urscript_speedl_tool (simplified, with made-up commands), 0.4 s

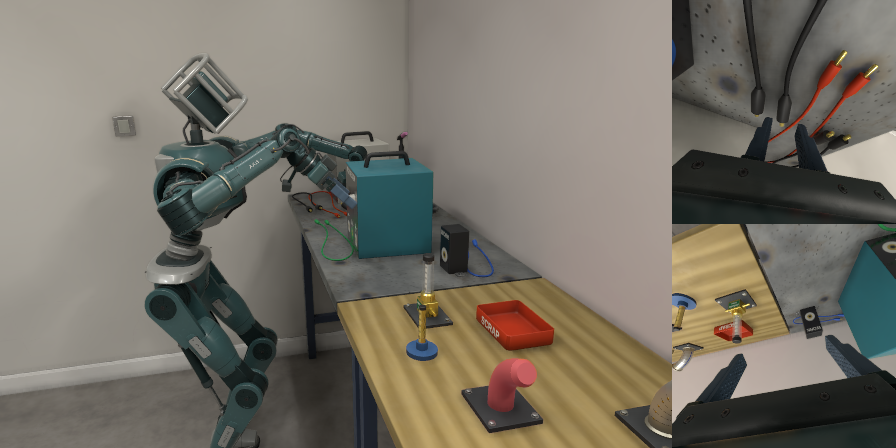R 17 334 1265, 71 70 9, -14 0 99, 110. L 27 543 2072, -22 89 40, -88 0 -48, 33. Base. Camera 1487, -1 30 95, 100 3 0

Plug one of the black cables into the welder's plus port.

right: speedl(in_tool([0.000, 0.000, 0.000, 0.00, 0.00, 0.00]), a=5)
right: rq_move(0)
left: speedl(in_tool([0.014, -0.010, 0.031, -0.11, -0.30, -0.16]), a=5)
left: rq_move(179)
set_base([0.000, 0.000, 0.000])
